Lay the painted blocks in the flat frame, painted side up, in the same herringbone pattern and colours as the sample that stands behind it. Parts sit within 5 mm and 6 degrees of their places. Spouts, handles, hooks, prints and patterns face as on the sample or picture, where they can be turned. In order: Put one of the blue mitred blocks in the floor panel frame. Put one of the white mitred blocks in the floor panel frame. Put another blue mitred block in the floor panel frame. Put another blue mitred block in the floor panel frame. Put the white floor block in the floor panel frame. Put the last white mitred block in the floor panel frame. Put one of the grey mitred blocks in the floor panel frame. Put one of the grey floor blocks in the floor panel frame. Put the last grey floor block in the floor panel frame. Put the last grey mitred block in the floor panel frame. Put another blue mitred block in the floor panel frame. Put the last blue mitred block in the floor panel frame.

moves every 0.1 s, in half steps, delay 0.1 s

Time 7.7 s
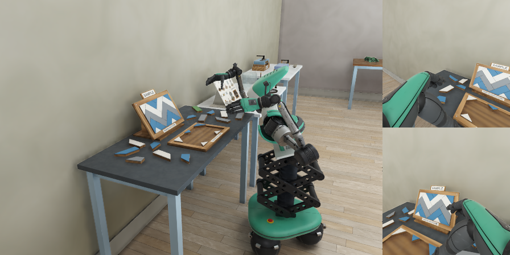C520 R541618788457565438410470532096t515488623i521606624m504606625r487607622l472604602e613670838 L559619642451560563587530539096t515512623i521394624m504394625r487393622l472396602e644669595

hold
R502494501 L503496499e506496501
R503486499e518480505 L503486499e519480504
R505474498e532462509 L504474500e530464503
R507464499501500503500e535452506 L507466499501500503500e535452504
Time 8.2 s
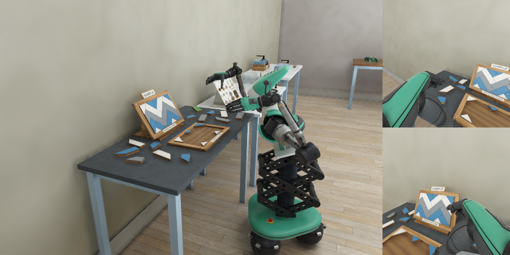C520 R541616788456565438410470532096t515488623i521606624m504606625r487607622l472604602e614668839 L559616642451560563587530539096t515512623i521394624m504394625r487393622l472396602e645667595

R505456498e535446504 L505460498e536444502
R503450499e531438502 L503452499e532434500
R500444500e525434500 L500446500e525428496
R500448500e522440498 L500448500e521432496
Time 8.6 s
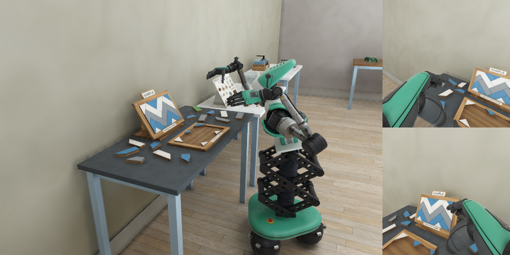C520 R543604788456565438410469532096t515488623i521606624m504606625r487607622l472604602e622652840 L561605642450560563587531539096t515512623i521394624m504394625r487393622l472396602e653651595

R500452500e520444497 L500452500e521438496
R500458500e520448497 L500458500e520442497
R499458502e519450499 L500458500e518444496
R499462502e515454497 L500460500e515448497
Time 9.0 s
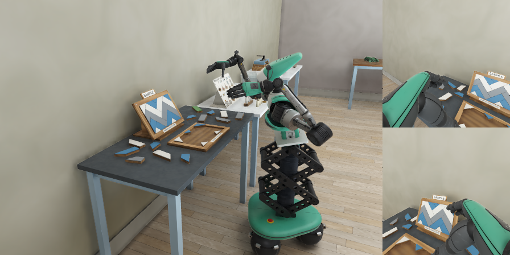C520 R543595788456565438410469532096t515488623i521606624m504606625r487607622l472604602e625643839 L561596642450560563587531539096t515512623i521394624m504394625r487393622l472396602e656641595

R500464500e515458497 L500464500e514452496
R498460499e514454496 L500462500e514448496
R500458500e514452496 L500458500e514442496
R500462500e515454497 L500460500e515444497
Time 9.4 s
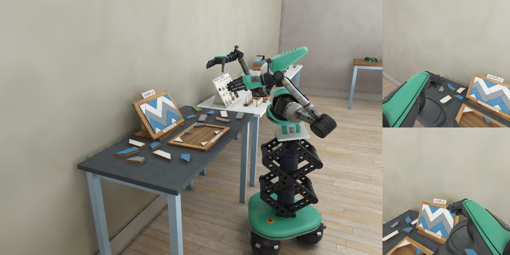C520 R543586788456565438410469532096t515488623i521606624m504606625r487607622l472604602e628633839 L561587642450560563587531539096t515512623i521394624m504394625r487393622l472396602e659629594

R499462502e515454497 L500462500e514446496
R497458501e511450497 L498458499e512442495
R498458499e511450497 L497456501e512442495
R498458499e511452497 L499458502e511442497
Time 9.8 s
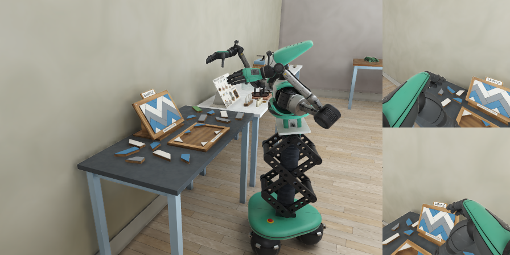C520 R542576788456565438410469532096t515488623i521606624m504606625r487607622l472604602e632619838 L560577642450560563587531539096t515512623i521394624m504394625r487393622l472396602e663614592

R499460502e511452497 L500460500e511444497
R499456502e508450498 L498456499e509440496
R497460501e508452498 L497458501e508442498
R497464501499500497500e508454498 L499462502501500498500e508444498
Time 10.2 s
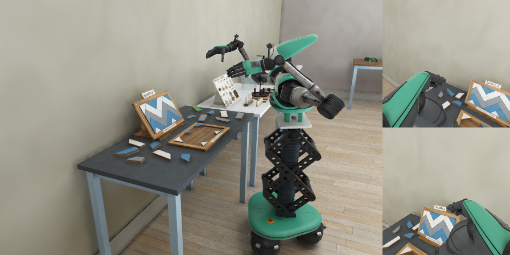C520 R542567788456565438410469532096t515488623i521606624m504606625r487607622l472604602e634609837 L560567642450560563587531539096t515512623i521394624m504394625r487393622l472396602e665601592

R497466501e512456500 L499466502e513446501
R498474499e515462502 L497474501e515450502
R499486502e513476501 L498486499498500499500e512466502
Re506490501 Le506482501
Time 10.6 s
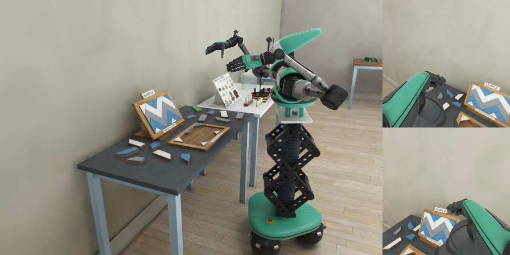C520 R542561788457565438410470532096t515488623i521606624m504606625r487607622l472604602e636600837 L560562642451560563587530539096t515512623i521394624m504394625r487393622l472396602e668591592

R498500499
hold
hold
L500496500
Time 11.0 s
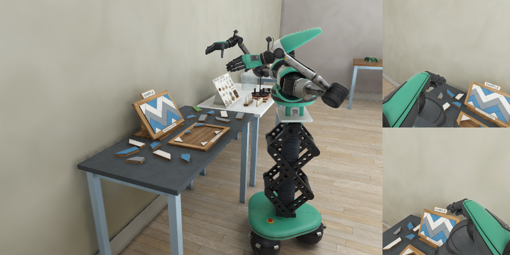C520 R541562788457565438410471532096t515488623i521606624m504606625r487607622l472604602e636601837 L559562642451561563587530539096t515512623i521394624m504394625r487393622l472396602e668591592

hold
Li499500500m500507500r500502500
Li497500500m500533494r500520501l501508504
Li495500500m501555473r501551487l503537506
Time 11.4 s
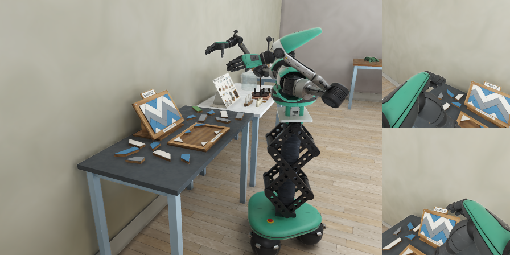C520 R541562788457565438410470532096t515488623i521606624m504606625r487607622l472604602e636601837 L559562642451561563587530539096t515512623i520394624m504407625r487399622l472398603e668590592

Li495500500m502550457r502562457l507561486
Lm502526461r502541448l506552460
Ll504525456
Lm500502493r501500485l500503475
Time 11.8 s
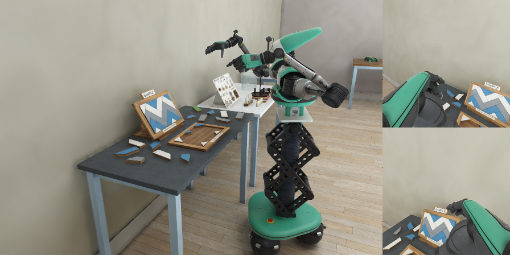C520 R541561788457565438410470532096t515488623i521606624m504606625r487607622l472604602e636601837 L559562642451561563587530539072t515512623i515395624m506456579r490460572l479462571e668590592

Lm500501495l501500492
Lr500500498l501500498
Lr500500498l500500498
Rm500499500 Ll500500498
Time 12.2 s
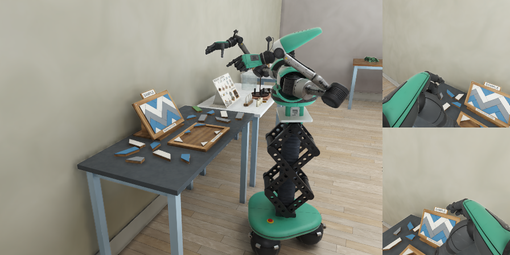C520 R541561788457565438410470532096t515488623i521606624m504606625r487607622l472604602e636600837 L559562642451561563587530539072t515512623i515395624m506457575r490460567l479461563e668590592

Ri498500500m500488501r500494501l500499500 Ll500500498
Ri496500500m500457488r500467498l502482507 Ll500500498
Ri495500500m502442464r502439474l505451500
Rm502458455r502446453l507438474
Ri498500500m502482467r504471452l505457452
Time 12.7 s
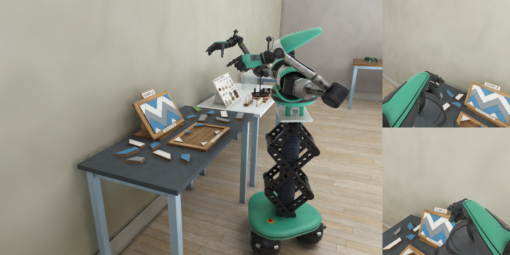C520 R541561788457565438410470532076t515488623i517605624m505552601r487554607l474566608e636600837 L559562642451561563587530539072t515512623i515395624m506457574r490460566l478461560e668590592

Rm501496486r502494474l503485462
Rm500498493r500499492l500502483
Rr500500495l501502494
Rm500500497
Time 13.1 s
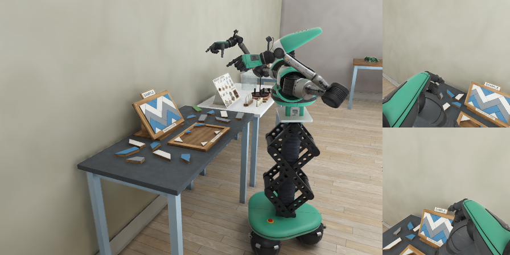C520 R541561788457565438410470532072t515488623i515605624m506544576r490540570l478539562e636600837 L559562642451561563587530539072t515512623i515395624m506457574r490460566l478461560e668590592

hold
hold
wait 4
L498500503497500501500
L495504509490504501500
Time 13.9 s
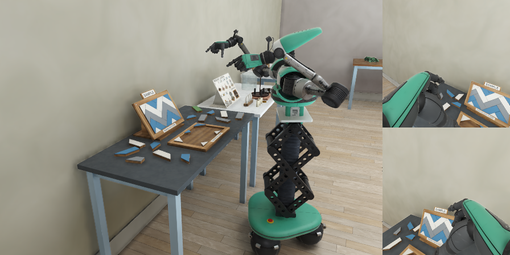C520 R541561788457565438410470532072t515488623i515606624m506544575r490540567l479539559e636600837 L559562642451561563587530539072t515512623i515395624m506457574r490460566l478461560e668590592

L491508516483506502500e489486496
L486510520475510504500e480480495
L481514529465514505500e471478490
L479518534458518506500e460476489
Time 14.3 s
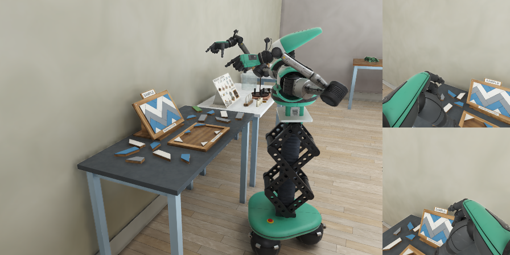C520 R541561788457565438410470532072t515488623i515606624m506544575r490540567l479539559e636600837 L558564645453567557588536530072t515512623i515395624m506457574r490460566l478461560e665588591

L475520541452522507500e454474488
L473524547447526512500e446476490
L470526552445530515500e437482490
L471530555442534518500e431484493
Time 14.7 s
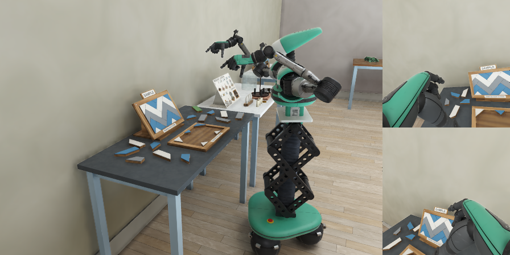C520 R541561788457565438410470532072t515488623i515606624m506544575r490540567l479539559e636601837 L552569653456582537588547501072t515512623i515395624m506457574r490460566l478461560e654582589

L470532557441536519500e422492495
L470532561442540522500e419500498
L470530561443542527500e418512502
L469528558446542531500e419526505
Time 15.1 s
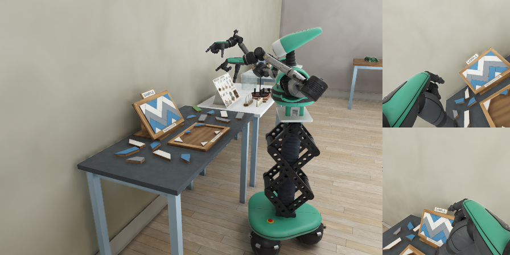C520 R541561788457565438410470532072t515488623i515606624m506544575r490540567l479539559e636600837 L545576664450586511575550456072t515512623i515395624m506457574r490460566l478461560e637581588

L470526557451542534500e419540509
L471524550454538536500e426552513
Re498500499 L472520542459534539500e436564516
L470520529464528539500e446580522
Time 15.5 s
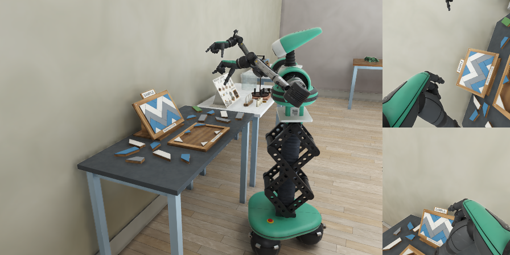C520 R541561788457565438410470532072t515488623i515606624m506544575r490540567l479539559e636600837 L538581676431572498544540420072t515512623i515395624m506457574r490460566l478461560e619589590

L467522514468522537500e461592524
L468528500475514532500e477598528
L468542487486504520500e490608534
L471558474498496508500e509612537
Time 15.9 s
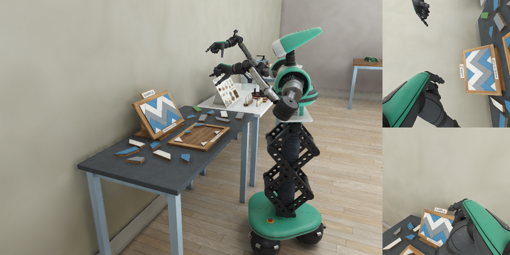C520 R541561788457565438410470532072t515488623i515606624m506544575r490540567l479539559e636600837 L530586679414550496520527406072t515512623i515395624m506457574r490460566l478461560e610609595

L475574463506488497500e528610539
L480588450508482491500e545604542
L487598438505480487500e559596545
L496606426504476484500e573584546
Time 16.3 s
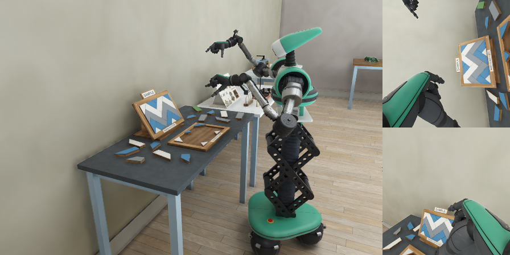C520 R541561788457565438410470532072t515488623i515606624m506544575r490540567l479539559e636600837 L524601671414551490527529408072t515512623i515395624m506457574r490460566l478461560e616633603

L507612419502474480500e580572545
L518614416500472479500e583558545
L527612416498472478500e583544545
L536606417495474476500e580532541
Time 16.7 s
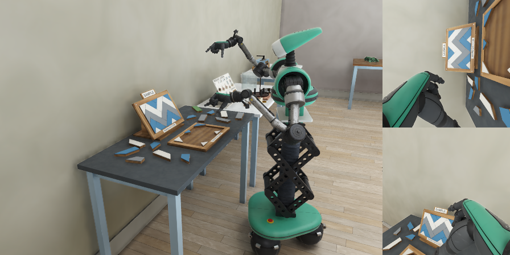C520 R541561788457565438410470532072t515488623i515606624m506544575r490540567l479539559e636600837 L526627653425562476547526416072t515512623i515395624m506457574r490460566l478461560e634649613

L544600422495474476500e575522538
L549592429494476478500e570516535
L552578437493480480500e562508533
L548564447494484483500e551502527
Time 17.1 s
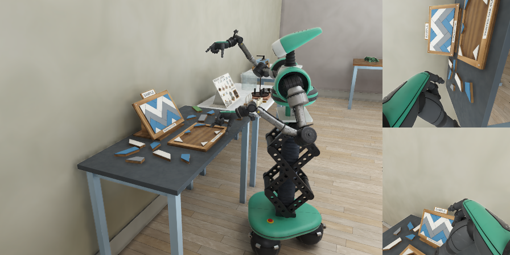C520 R541561788457565438410470532072t515488623i515606624m506544575r490540567l479539559e636600837 L537652633444573460567512427072t515512623i515395624m506457574r490460566l478461560e655655624

L543552457494486485500e543500522
L535540467495490488500e530500517
L524526477496492491500e519500511
L513514489498496495500e508500507
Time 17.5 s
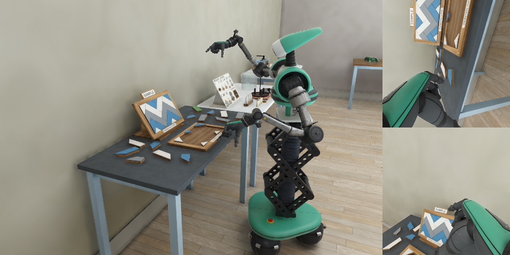C520 R541561788457565438410470532072t515488623i515606624m506544575r490540567l479539559e636600837 L546662624455576453574502433072t515512623i515395624m506457574r490460566l478461560e661655627

hold
hold
L500498500
hold
hold
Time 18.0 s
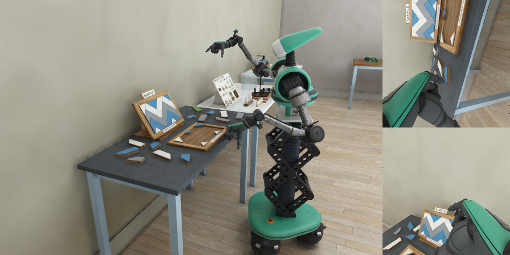C520 R541561788457565438410470532072t515488623i515606624m506544575r490540567l479539559e636600837 L548664623457577452575500434072t515512623i515395624m506457574r490460566l478461560e663655628

R498498499497500501500 L500500500
R495496493492498502500
R492492486483498502500
R487486479473496503500e493508496
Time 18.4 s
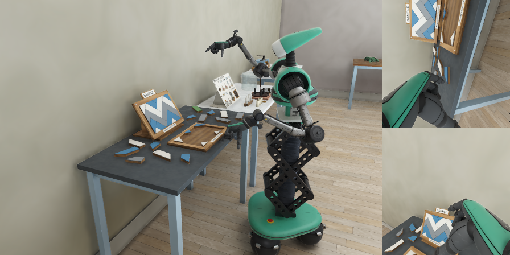C520 R541561787457562435410471532072t515488623i515606624m506544575r490540567l479539559e636601837 L548664623457577452575500434072t515512623i515395624m506457574r490460566l478461560e663655628

R483480474465494505500e493510496
R480476470456492505500e488514493
R478472469446490506500e487522490
R476466473437490506500e486528488
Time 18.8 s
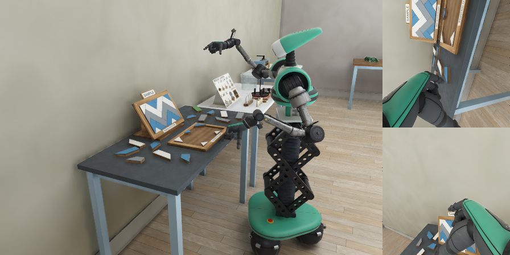C520 R537555780459539418409478535072t515488623i515606624m506544575r490540567l479539559e634603836 L548664623457577452575500434072t515512623i515395624m506457574r490460566l478461560e663655628

R474460481427488502500e485530487
R475456491418486502500e483530486
R476456505412486501500e485538482
R475460525404484499500e486542480
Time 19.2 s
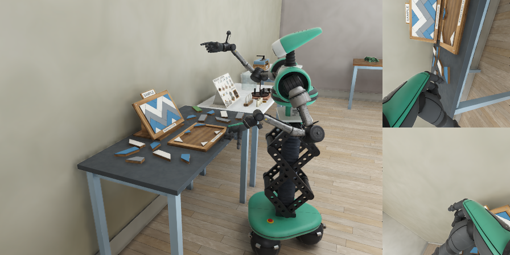C520 R532544776467487407406496534072t515488623i515606624m506544575r490540567l479539559e630609833 L548664623457577452575500434072t515512623i515395624m506457574r490460566l478461560e663655628

R473468544397484499500e488544477
R471484567391484498500e489548475
R471498587386482498500e491548472
R470524605384484501500e493550471
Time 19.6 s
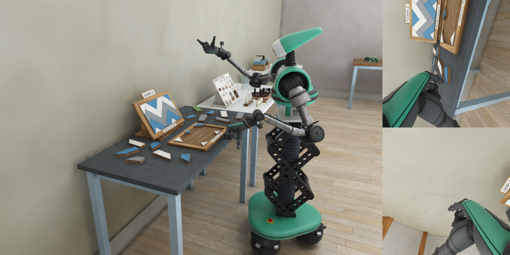C520 R526536789476423440403518516072t515488623i515606624m506544575r490540567l479539559e627619828 L548664623457577452575500434072t515512623i515395624m506457574r490460566l478461560e663655628

R473550620383486503500e497550469
R475584629381488504500e500552468
R482614630380494508500e501550466
R489644625383500512500e503550463
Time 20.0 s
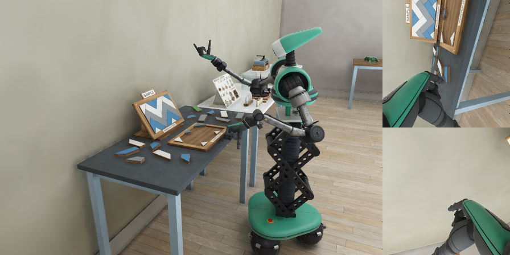C520 R520553823482407531402515486072t515488623i515606624m506544575r490540567l479539559e627633819 L548664623457577452575500434072t515512623i515395624m506457574r490460566l478461560e663655628

R500666613388506515500e507548460
R515684596393514515500e508544461
R526694579396520517500e507540463
R534696565399524521500e502534464
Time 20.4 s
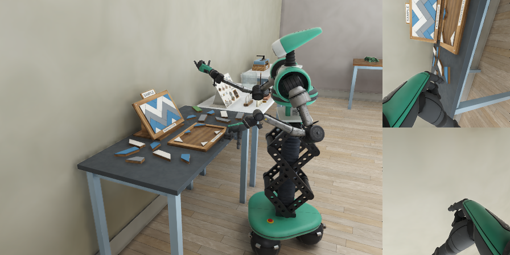C520 R523588845494449586401495490072t515488623i515606624m506544575r490540567l479539559e628640813 L548664623457577452575500434072t515512623i515395624m506457574r490460566l478461560e663655628

R537692549399530523500e495524468
R535680531402534523500e487512474
R529658514408536521500e480502479
R523630497417534520500e477494484
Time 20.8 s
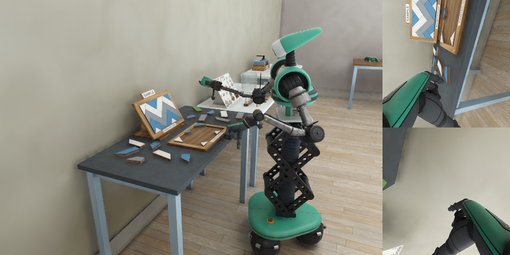C520 R533636855521528593406481527072t515488623i515606624m506544575r490540567l479539559e627646806 L548664623457577452575500434072t515512623i515395624m506457574r490460566l478461560e663655628

R519604483429532515500e478492490
R518582476441530510500e479490493
R516564472452528507500e482492492
R512548475462524506500e485492494
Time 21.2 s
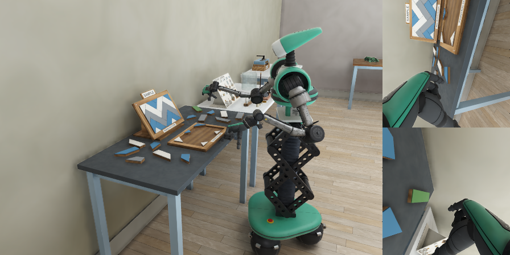C520 R537657849535568564417492555072t515488623i515606624m506544575r490540567l479539559e623644804 L548664623457577452575500434072t515512623i515395624m506457574r490460566l478461560e663655628

R510536478470518504500e490496497
R507524483478512502500e492496498
R503512490488506500500e496498500
hold
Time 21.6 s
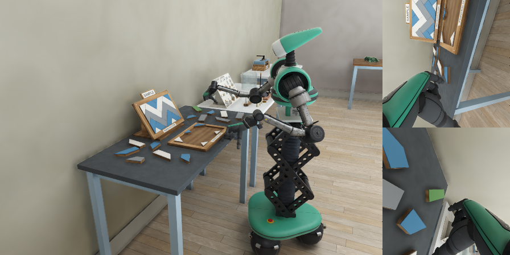C520 R539664844540578548423500564072t515488623i515606624m506544575r490540567l479539559e621643804 L548664623457577452575500434072t515512623i515395624m506457574r490460566l478461560e663655628

hold
R500498500
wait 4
R500524500t500502500i500499500
R500548500t500507502i500493502
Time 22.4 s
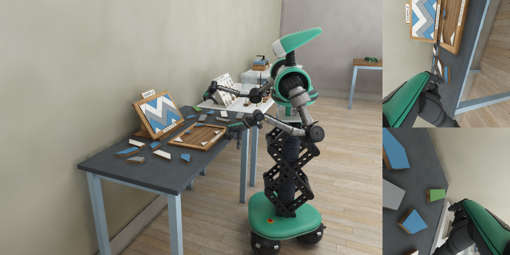C520 R539664844540578549423500563072t515488623i515605624m506544575r490540567l479539559e622644803 L548664623457577452575500434072t515512623i515395624m506457574r490460566l478461560e663655628

R500552500t500512501i500488501
R500542500t500515501i500485501
R502528501i500488500
R502516501t500510500i500495500
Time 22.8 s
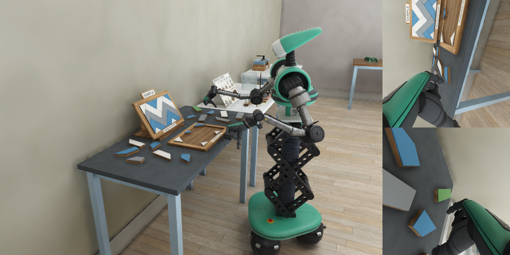C520 R539675844540578548423500563050t515502625i515590625m506544575r490540567l479539559e623646802 L548664623457577452575500434072t515512623i515395624m506457574r490460566l478461560e663655628

Rt500504500i500495500
Rt500501500i499500500
R500500500500502500500t500508500i500490500m500500499r500501498l500500499
Rt500500499i500498500r500501500l500499500
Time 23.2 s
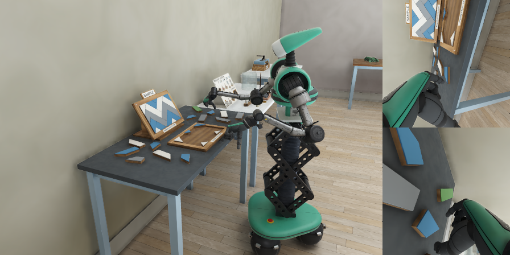C520 R539676844540578548423500564042t515508625i515586626m506544575r490540566l479539559e623646802 L548664623457577452575500434072t515512623i515395624m506457574r490460566l478461560e663655628

Rt500505500i500493500r500500499
Rt500498500i500503500r500500501l500500501
Rm500500501
hold
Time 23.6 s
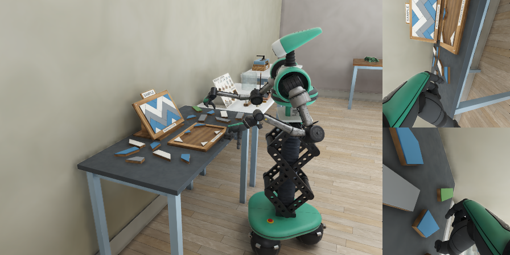C520 R539676844540578548423500564036t515511625i515581626m506544574r490540566l479539560e623646802 L548664623457577452575500434072t515512623i515395624m506457574r490460566l478461560e663655628

hold
hold
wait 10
R500518500
R500538500
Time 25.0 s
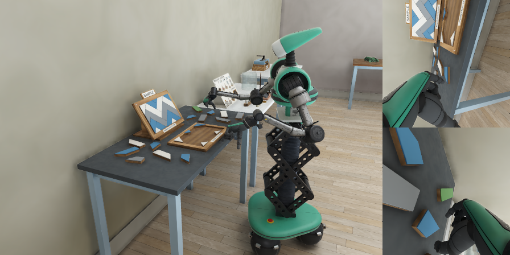C520 R539677844540578548423500564038t515510625i515583626m506544575r490540566l479539560e623646801 L548664623457577452575500434072t515512623i515395624m506457574r490460566l478461560e663655628

R501546498
R501544498500498500500t500503500i500498500
R502532501t500508500i500492500
R502516501t500511500i500488500
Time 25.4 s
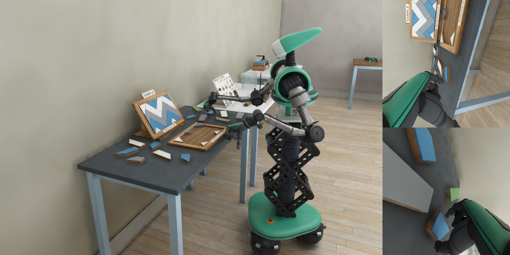C520 R539686844540578548423500564036t515512625i515582626m506544575r490540566l479539560e624647800 L548664623457577452575500434072t515512623i515395624m506457574r490460566l478461560e663655628

Rt500511500i500489500
Rt500503499i500497499m500500499r500500499l500500499
Rt501509498i501490498m500500497r500500497l500500497
Rt501517496i502483496l501500497
Rm500500497r500500497
